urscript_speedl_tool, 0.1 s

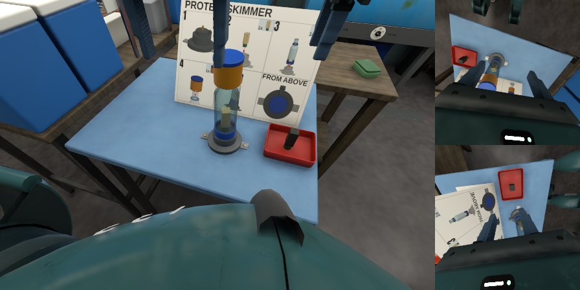R 184 145 346, 0 100 -1, -20 -1 -98, 47. L -47 113 250, 0 100 0, -97 0 24, 90. Base. Head 14 51. Camera 1171, 0 78 62, 100 0 0

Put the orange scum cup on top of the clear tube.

halt
